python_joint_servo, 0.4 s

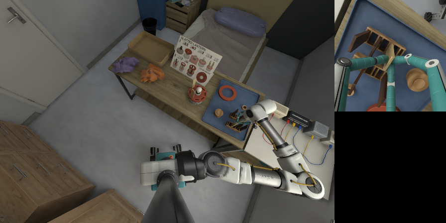R joints 90 112 -91 128 88 -87 -40, 288 -578 906, 0 -1 -100, 57 82 -1, 2, tips 0 -9 199, 5 5 198, -4 5 198. Torso joints 331. Base. Camera 73 -17 1830, 36 -3 -93, -10 -100 -1
arm.servo_j([1.576, 1.960, -1.594, 2.232, 1.532, -1.510, -0.690])
arm.gripper.move(0.002)
arm.move_thumb(0.000, -0.009, 0.199)
arm.move_index(0.005, 0.005, 0.198)
arm.move_middle(-0.004, 0.005, 0.198)
torso.move(0.331)
base.move(0.000, 0.000, 0.000)

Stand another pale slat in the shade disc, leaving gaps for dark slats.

arm.gripper.move(0.028)
arm.move_thumb(0.000, 0.015, 0.188)
arm.move_index(-0.020, -0.013, 0.184)
arm.move_middle(0.020, -0.014, 0.183)
